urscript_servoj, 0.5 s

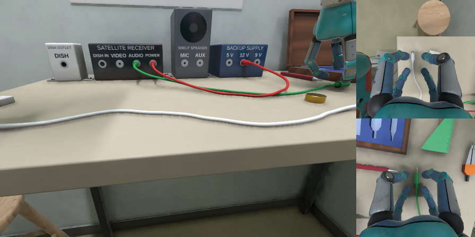R joints 128 68 -119 112 -86 83 92, 487 -344 35, 11 -44 -89, -84 43 -32, 38, tips 0 -26 123, 26 0 123, 0 26 123, -26 0 123. L joints 151 52 -112 127 -51 86 132, 323 200 115, -2 45 -89, 64 69 34, 38, tips 0 26 123, 26 0 123, 0 -26 123, -26 0 123. Torso joints 210. Base. Head -3 23. Camera 174 -5 70, 92 -5 -39, -5 -100 0
servoj([2.2403, 1.1809, -2.0749, 1.9487, -1.5032, 1.4451, 1.5979]) # right
rq_move(177) # right
set_thumb([0.000, -0.026, 0.123]) # right
set_index([0.026, 0.000, 0.123]) # right
set_middle([0.000, 0.026, 0.123]) # right
set_ring([-0.026, 0.000, 0.123]) # right
servoj([2.6360, 0.9127, -1.9616, 2.2131, -0.8940, 1.5041, 2.2971]) # left
rq_move(178) # left
set_thumb([0.000, 0.026, 0.123]) # left
set_index([0.026, 0.000, 0.123]) # left
set_middle([0.000, -0.026, 0.123]) # left
set_ring([-0.026, 0.000, 0.123]) # left
set_torso([0.210])
set_base([0.000, 0.000, 0.0000])
set_head([-0.0511, 0.3992])

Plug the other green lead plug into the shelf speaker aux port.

servoj([2.2401, 1.1814, -2.0752, 1.9518, -1.5043, 1.4447, 1.6007]) # right
rq_move(194) # right
set_thumb([0.000, -0.021, 0.123]) # right
set_index([0.021, 0.000, 0.123]) # right
set_middle([0.000, 0.021, 0.123]) # right
set_ring([-0.022, 0.000, 0.123]) # right
servoj([2.6286, 0.9096, -1.9713, 2.2260, -0.8937, 1.4871, 2.3277]) # left
set_thumb([0.000, 0.025, 0.123]) # left
set_middle([0.000, -0.026, 0.124]) # left
set_ring([-0.025, 0.000, 0.123]) # left
